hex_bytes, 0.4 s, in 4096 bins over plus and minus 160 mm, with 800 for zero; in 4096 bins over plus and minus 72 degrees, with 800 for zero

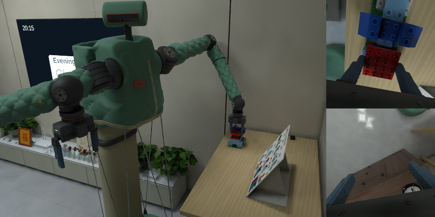R -275 432 760, 0 100 0, 65 0 76, 110. L 474 861 1765, 0 100 0, 89 0 -46, 63. Base. Camera 970, -1 35 94, 100 4 0

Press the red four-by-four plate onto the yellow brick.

8007FA80280080080000080A7F982880080080084C800800800
